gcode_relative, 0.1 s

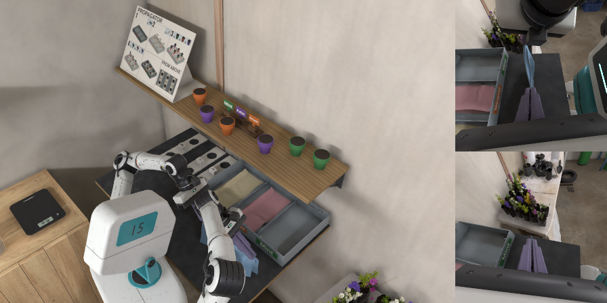R 405 -98 1032, 33 -50 -80, -94 -25 -23, 2. L 357 85 1032, 13 -56 -82, -96 -27 3, 2. Base. Camera -77 -660 2153, 43 61 -66, 82 -57 -1

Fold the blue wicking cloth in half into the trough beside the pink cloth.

T1 G91 G1 X4.7 Y0.8 Z2.9 A0.5 B-1.6 C1.7 S0.0
T2 G91 G1 X0.2 Y-0.3 Z2.8 A-0.4 B0.7 C1.8 S1.5
